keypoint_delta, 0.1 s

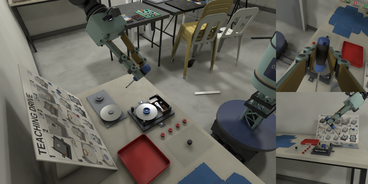R 1 360 508, 61 64 -46, -61 1 -79, 32. Base. Camera 1360, -2 68 73, 100 3 0

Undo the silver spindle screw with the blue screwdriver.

R499507506481461431515460486 B500500500
